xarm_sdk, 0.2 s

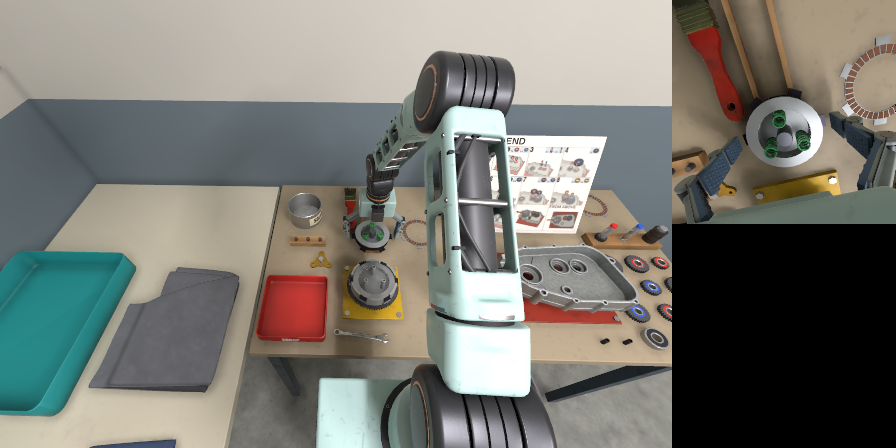R 554 35 18, 0 0 -100, 0 -100 0, 138. Base. Camera -4 137 753, 63 1 -77, 2 -100 0
arm.set_servo_cartesian([554.0, 35.2, 17.5, 179.8, -0.1, 0.0])
arm.set_gripper_position(850)
base.move(0.0, 0.0, 0.0)

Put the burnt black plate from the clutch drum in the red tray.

arm.set_servo_cartesian([553.0, 35.2, 39.5, 179.8, 0.0, 0.0])
base.move(-0.1, 0.1, 0.0)
